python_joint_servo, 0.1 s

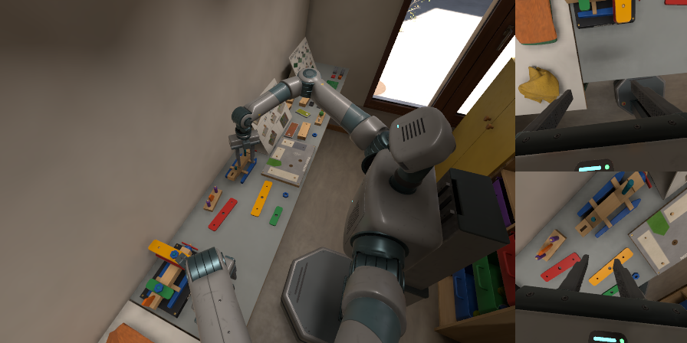R joints 102 38 -105 100 -81 81 -69, 617 -205 201, -1 0 -100, -77 -63 1, 54. L joints -20 120 22 128 113 -73 45, 430 393 298, 0 0 -100, 0 -100 0, 128. Torso joints 687. Base. Camera 273 511 1052, 24 -60 -76, -93 -36 0
right.servo_j([1.780, 0.664, -1.828, 1.743, -1.422, 1.419, -1.213])
right.gripper.move(0.054)
left.servo_j([-0.345, 2.102, 0.386, 2.229, 1.971, -1.266, 0.791])
left.gripper.move(0.128)
torso.move(0.687)
base.move(0.000, 0.000, 0.000)

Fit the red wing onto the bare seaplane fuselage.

right.servo_j([1.715, 0.701, -1.862, 1.583, -1.462, 1.370, -1.020])
left.servo_j([-0.345, 2.103, 0.387, 2.228, 1.972, -1.266, 0.791])
